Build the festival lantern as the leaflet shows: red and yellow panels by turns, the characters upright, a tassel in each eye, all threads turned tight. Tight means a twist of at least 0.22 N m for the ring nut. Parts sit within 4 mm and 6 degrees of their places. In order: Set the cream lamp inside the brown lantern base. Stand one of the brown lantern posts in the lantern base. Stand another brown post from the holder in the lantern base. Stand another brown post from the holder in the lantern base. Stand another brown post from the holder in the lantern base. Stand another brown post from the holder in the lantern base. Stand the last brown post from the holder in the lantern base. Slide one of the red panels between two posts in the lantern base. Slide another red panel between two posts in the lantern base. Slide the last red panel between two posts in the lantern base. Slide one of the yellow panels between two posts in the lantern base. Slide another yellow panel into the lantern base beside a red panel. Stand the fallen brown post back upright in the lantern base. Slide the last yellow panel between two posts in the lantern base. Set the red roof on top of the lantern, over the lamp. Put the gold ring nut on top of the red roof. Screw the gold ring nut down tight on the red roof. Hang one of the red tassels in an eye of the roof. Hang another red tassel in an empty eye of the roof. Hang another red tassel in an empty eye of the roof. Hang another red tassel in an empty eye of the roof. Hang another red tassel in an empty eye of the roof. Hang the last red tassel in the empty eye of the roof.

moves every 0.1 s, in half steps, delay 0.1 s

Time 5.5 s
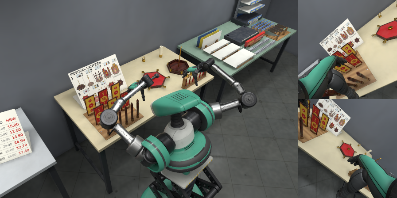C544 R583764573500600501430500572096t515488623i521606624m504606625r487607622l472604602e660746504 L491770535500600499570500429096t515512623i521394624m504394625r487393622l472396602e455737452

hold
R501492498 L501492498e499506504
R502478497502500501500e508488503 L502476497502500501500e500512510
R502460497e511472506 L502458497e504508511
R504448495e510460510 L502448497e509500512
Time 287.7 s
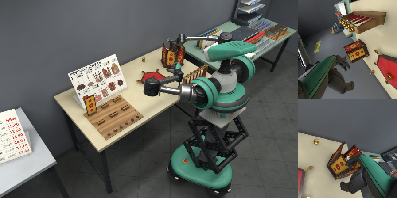C544 R564776683498600504491496600049t515518625i524582625m506582626r490540566l479539559e653724647 L551780627434532568428499430042t515481625i524425626m507425625r490460566l479461559e512735516

R498498499t500508500i500488500m500488500 L434482468488468483500
Rt500503500i500495500m500494500 L436480465488468483500
Rt500503500i500495500m500495500 L438480462488466483500
Rt501504499i500497499m500498499r500500499 L441478459491466483500
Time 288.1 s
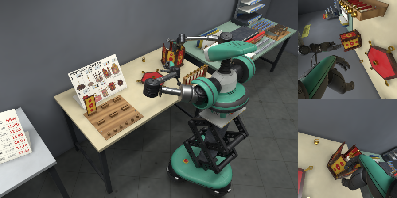C544 R564776683498600504491496600025t515527625i524568626m506567626r490540566l479539559e653724647 L536776619425546547446499416042t515481625i524425626m507425625r490460566l479461559e512730509

Rt500501500i500498500m500498500r500501500 L442480457492468481500e504484465
Ri500499500m500499500 L443480455493468479500e504484460
L443480453495468481500
L443478453495468481500
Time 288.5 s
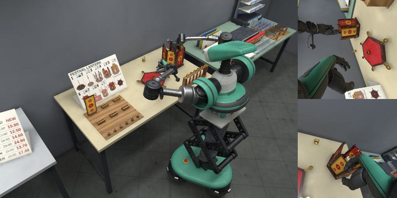C544 R564776683498600504491496600021t515529624i524565625m506565625r490540566l479539559e653725647 L524773610424559526468500405042t515481625i524425626m507425625r490460566l479461559e513727500

L444482451495468481500
L444480451498468480500
L443480450499468479500
L444480448499468479500
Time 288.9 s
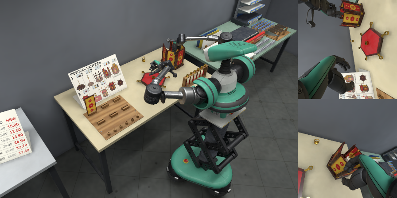C544 R564776683498600504491496600021t515529625i524565625m506565625r490541566l479539559e653724647 L512769599429570507491500400042t515481625i524425626m507425625r490460566l479461559e514727491

L444480448500466480500
L444480448502468481500e512500469
L444480448503468480500e512498469
L442480447505468481500
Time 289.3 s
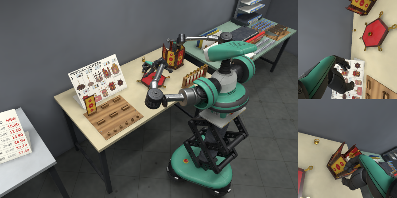C544 R564776683498600504491496600021t515529625i524565625m506565625r490541566l479539559e653724647 L500765587441580491514500401042t515481625i524425626m507425625r490460566l479461559e516728483

L442482447505468481500
L444482445505468481500
L444480445508468481500
L444480445509468482500
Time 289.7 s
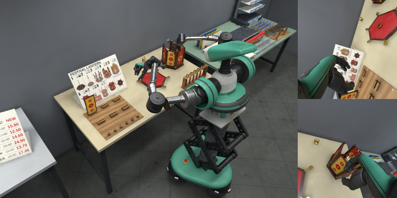C544 R564776683498600504491496600021t515529625i524565625m506565625r490541566l479539559e653724647 L488762576457588482537500407042t515481625i524425626m507425625r490460566l479461559e518730477

L444480445511468483500
L444482445510468485500
L444482445511468486500
L444482445512468484500
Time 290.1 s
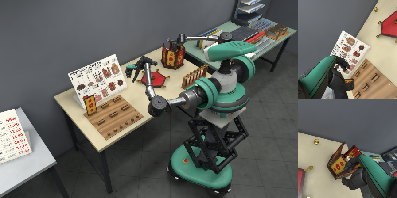C544 R564776683498600504491496600021t515529625i524565625m506565625r490541566l479539559e653724647 L477758565473594481558500418042t515481625i524425626m507425625r490460566l479461559e520732472

L443482443514468486500
L443482443516468487500
L443482443514468488500
L445482444514468488500
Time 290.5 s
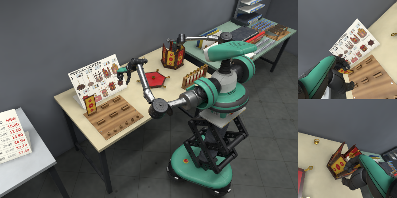C544 R564776683498600504491496600021t515529625i524565625m506565625r490541566l479539559e653724647 L465754553488598486575500434042t515481625i524425626m507425625r490460566l479461559e522733469

L446484442516468490500
L451484446516470492500
L457486454515474494500
L475490473508484496500
